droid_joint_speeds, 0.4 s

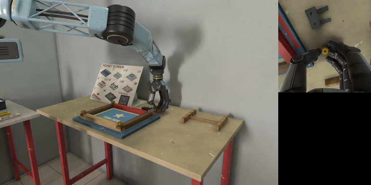R joints 32 96 68 73 90 -66 -138, 852 13 35, 2 0 -100, 100 -1 2, 20, tips 0 -21 176, 30 17 177, 0 22 179, -30 16 177. Torso joints 778. Camera 169 -948 433, 48 84 -25, 86 -50 -2

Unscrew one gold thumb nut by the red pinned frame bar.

[0.00, 0.00, 0.00, -0.01, 0.00, 0.00, 0.00, 0.97, 0.000, 0.005, -0.001, 0.000, -0.005, 0.000, 0.000, -0.005, 0.000, 0.000, -0.005, 0.000, 0.000]
